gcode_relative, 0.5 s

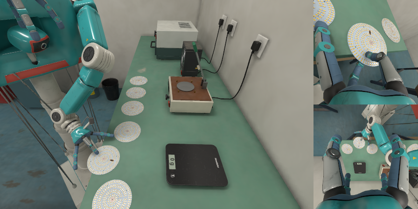R 355 8 466, 0 0 -100, 0 100 0, 126, tips 0 -73 123, 72 0 123, 0 72 123, -72 0 123. L 428 22 2, 84 15 -52, 53 -6 85, 0, tips 0 7 123, 92 0 112, 0 -5 123, -90 0 113. Camera 846 -36 559, -54 53 -65, 69 72 1

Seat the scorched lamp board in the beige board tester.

T2 G91 G1 X2.8 Y0.4 Z18.4
T2 M100 (thumb) 0.0 -4.8 -3.4
T2 M100 (index) -7.0 0.0 3.6
T2 M100 (middle) 0.0 5.9 -5.0
T2 M100 (ring) 3.4 0.0 2.4
